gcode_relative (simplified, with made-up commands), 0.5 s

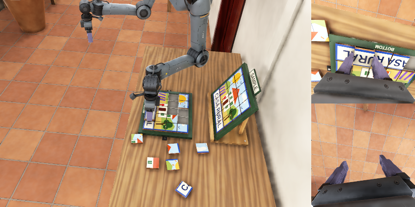R 540 -293 941, 0 0 -100, 0 100 0, 94. L 293 440 884, 0 0 -100, -33 -94 0, 54. Base. Camera 519 1326 1873, -19 -68 -71, -97 24 3

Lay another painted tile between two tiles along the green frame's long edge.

T2 G91 G1 X-0.6 Y0.1 Z-7.9 A0.0 B0.0 C0.0 S67.0
